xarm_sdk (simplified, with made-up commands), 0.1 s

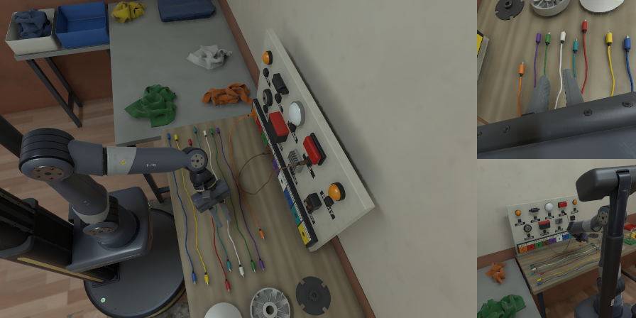R 451 -140 116, 24 -66 -71, -94 -33 -1, 23. Base. Camera 394 -395 925, 17 49 -86, 96 -27 4
arm.set_servo_cartesian([451.0, -140.4, 115.6, -179.6, -44.7, -70.9])
arm.set_gripper_position(175)
base.move(0.0, 0.0, 0.0)

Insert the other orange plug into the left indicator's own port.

arm.set_servo_cartesian([488.9, -171.5, 96.7, -179.6, -44.7, -77.9])
base.move(0.0, -0.1, 0.0)
